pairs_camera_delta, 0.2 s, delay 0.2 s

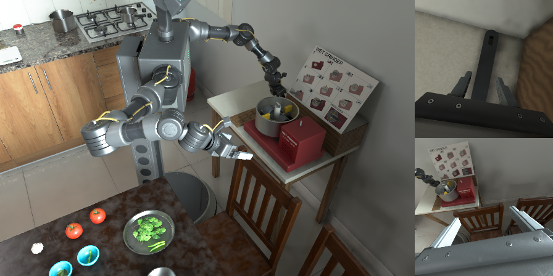R 104 29 1174, 70 15 70, 54 52 -66, 110. L 462 -252 2155, 40 50 77, 49 59 -64, 54. Base. Camera 1314, -1 -74 -67

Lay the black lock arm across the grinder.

R: position x=+0 y=+0 z=+0 | L: position x=+13 y=+15 z=+23 rotation rx=+0.0 ry=+0.2 rz=-0.1 | base forward=+0 left=+0 turn_left=+0.0
